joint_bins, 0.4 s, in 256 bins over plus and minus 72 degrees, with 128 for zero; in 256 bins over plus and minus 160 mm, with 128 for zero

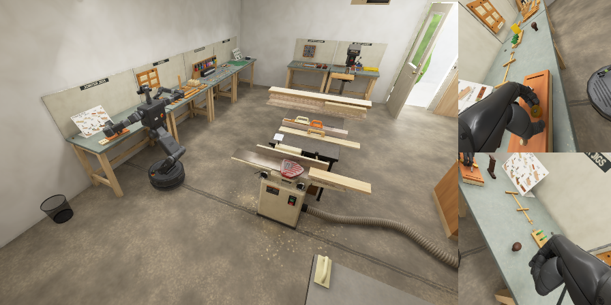R joints 80 104 -70 117 107 -62 -16, 337 -431 1067, 0 0 -100, 88 47 0, 0, tips 21 44 80, 17 48 125, 6 44 75, -10 40 67, -22 38 60. L joints 58 70 -70 111 97 -52 -37, 396 247 904, 0 0 -100, -38 93 0, 35, tips 15 -22 124, 24 -72 125, 6 -72 125, -10 -41 64, -22 -39 57. Torso joints 323. Base. Camera -1913 1684 2289, 36 -72 -59, -90 -44 -1

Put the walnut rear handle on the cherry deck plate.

128 128 128 128 128 128 128 0 128 128 128 128 128 128 128 128 128 128 128 128 128 128 128 129 128 129 129 129 126 129 94 128 128 128 128 128 128 128 128 128 128 128 129 128 128 129 128 128 128 128
